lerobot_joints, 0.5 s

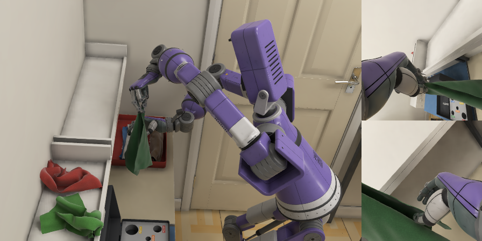R joints 106 47 -104 119 155 52 9, 575 -18 248, 47 87 -16, 88 -47 0, 29, tips 15 25 124, 23 68 125, 6 69 125, -10 41 66. L joints 156 -17 -127 54 98 -115 80, 542 25 402, -26 54 -80, -72 -66 -21, 0, tips 15 -41 125, 25 -49 125, 6 -48 125, -10 -43 56. Torso joints 374. Base. Camera 242 1267 1305, 10 -80 -59, -98 -19 9
{"right_j1.pos": 106.5, "right_j2.pos": 46.8, "right_j3.pos": -104.3, "right_j4.pos": 119.4, "right_j5.pos": 155.4, "right_j6.pos": 52.0, "right_j7.pos": 9.2, "right_grip.pos": 30, "right_thumb_x.pos": 14.9, "right_thumb_y.pos": 24.6, "right_thumb_z.pos": 124.2, "right_index_x.pos": 23.5, "right_index_y.pos": 68.3, "right_index_z.pos": 125.1, "right_middle_x.pos": 6.4, "right_middle_y.pos": 68.5, "right_middle_z.pos": 125.1, "right_ring_x.pos": -10.4, "right_ring_y.pos": 40.7, "right_ring_z.pos": 65.7, "left_j1.pos": 156.1, "left_j2.pos": -16.8, "left_j3.pos": -126.9, "left_j4.pos": 54.2, "left_j5.pos": 97.8, "left_j6.pos": -115.5, "left_j7.pos": 80.2, "left_grip.pos": 0, "left_thumb_x.pos": 15.3, "left_thumb_y.pos": -41.2, "left_thumb_z.pos": 124.8, "left_index_x.pos": 25.0, "left_index_y.pos": -49.1, "left_index_z.pos": 125.4, "left_middle_x.pos": 6.3, "left_middle_y.pos": -48.1, "left_middle_z.pos": 125.2, "left_ring_x.pos": -10.0, "left_ring_y.pos": -42.9, "left_ring_z.pos": 55.5, "t1.pos": 374.3, "forward.pos": 0.0, "left.pos": 0.0, "turn_left.pos": 0.0}

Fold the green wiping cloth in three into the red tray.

{"right_j1.pos": 106.5, "right_j2.pos": 47.7, "right_j3.pos": -105.7, "right_j4.pos": 116.7, "right_j5.pos": 154.9, "right_j6.pos": 45.1, "right_j7.pos": 8.6, "right_grip.pos": 30, "right_thumb_x.pos": 15.1, "right_thumb_y.pos": 25.1, "right_thumb_z.pos": 124.2, "right_index_x.pos": 23.5, "right_index_y.pos": 68.0, "right_index_z.pos": 125.1, "right_middle_x.pos": 6.4, "right_middle_y.pos": 68.0, "right_middle_z.pos": 124.6, "right_ring_x.pos": -10.4, "right_ring_y.pos": 40.7, "right_ring_z.pos": 65.8, "left_j1.pos": 156.1, "left_j2.pos": -16.8, "left_j3.pos": -126.9, "left_j4.pos": 54.2, "left_j5.pos": 97.8, "left_j6.pos": -115.5, "left_j7.pos": 80.2, "left_grip.pos": 0, "left_thumb_x.pos": 16.6, "left_thumb_y.pos": -61.1, "left_thumb_z.pos": 116.8, "left_index_x.pos": 21.1, "left_index_y.pos": -39.5, "left_index_z.pos": 121.8, "left_middle_x.pos": 5.4, "left_middle_y.pos": -40.2, "left_middle_z.pos": 121.3, "left_ring_x.pos": -9.9, "left_ring_y.pos": -42.0, "left_ring_z.pos": 56.1, "t1.pos": 374.3, "forward.pos": 0.1, "left.pos": -0.2, "turn_left.pos": 0.0}
